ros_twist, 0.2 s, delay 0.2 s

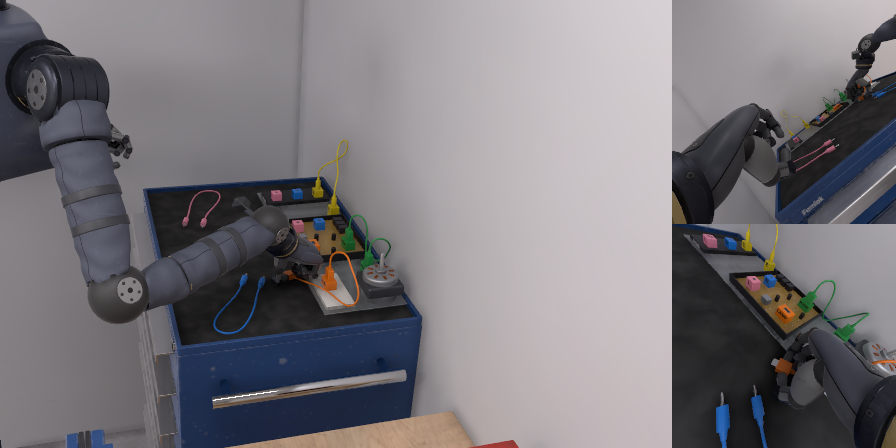R 453 -346 -2, 4 23 -97, 100 0 4, 9, tips 17 29 107, 18 63 108, 6 43 74, -10 40 66, -21 39 60. L 367 115 123, 50 -55 -67, -45 50 -74, 8, tips 17 -30 106, 18 -64 108, 6 -43 74, -10 -40 66, -21 -39 60. Base. Camera -522 -1375 841, 65 61 -45, 70 -71 6

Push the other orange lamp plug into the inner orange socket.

right_twist: {linear: {x: 0.000, y: 0.000, z: 0.000}, angular: {x: 0.00, y: 0.00, z: 0.00}}
right_gripper: {position: 0.000}
right_thumb: {thumb_x: 0.005, thumb_y: 0.060, thumb_z: -0.025}
right_index: {index_x: 0.010, index_y: -0.053, index_z: -0.030}
right_middle: {middle_x: 0.000, middle_y: -0.001, middle_z: -0.014}
right_ring: {ring_x: 0.003, ring_y: -0.003, ring_z: -0.019}
right_little: {little_x: 0.002, little_y: 0.000, little_z: -0.013}
left_twist: {linear: {x: 0.000, y: 0.000, z: 0.000}, angular: {x: 0.00, y: 0.00, z: 0.00}}
left_gripper: {position: 0.009}
left_thumb: {thumb_x: 0.000, thumb_y: 0.000, thumb_z: 0.000}
left_index: {index_x: 0.000, index_y: 0.000, index_z: 0.000}
left_middle: {middle_x: 0.000, middle_y: 0.000, middle_z: 0.000}
left_ring: {ring_x: 0.000, ring_y: 0.000, ring_z: 0.000}
left_little: {little_x: 0.000, little_y: 0.000, little_z: 0.000}
cmd_vel: {linear: {x: 0.000, y: 0.000}, angular: {z: 0.00}}
